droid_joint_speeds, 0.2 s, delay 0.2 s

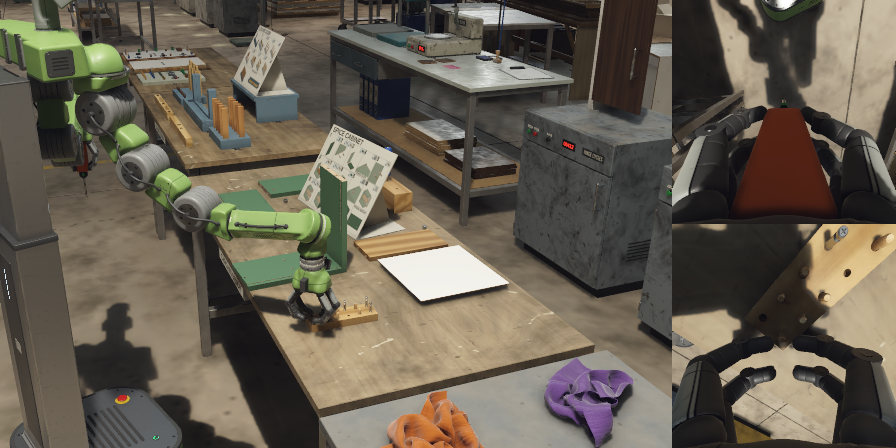R joints 58 33 13 49 141 117 146, 368 -659 34, 0 0 -100, 45 -89 0, 18, tips 18 -17 131, 18 17 131, -18 17 130, -18 -17 131. L joints 63 -15 67 66 106 163 20, 261 551 147, 0 0 -100, -92 40 0, 35, tips 19 25 145, 18 -26 146, -18 -25 146, -18 26 146. Torso joints 740. Base. Camera -612 -1996 988, 57 72 -39, 79 -62 0

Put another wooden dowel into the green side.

[-0.01, -0.01, 0.00, 0.01, 0.00, 0.00, 0.01, 0.85, 0.000, 0.000, 0.000, 0.000, 0.000, 0.000, 0.000, 0.000, 0.000, 0.000, 0.000, 0.000, 0.00, 0.00, 0.00, 0.00, 0.00, 0.00, 0.00, 0.84, 0.000, 0.000, 0.000, 0.000, 0.000, 0.000, 0.000, 0.000, 0.000, 0.000, 0.000, 0.000, 0.000, 0.000, 0.000, 0.00]
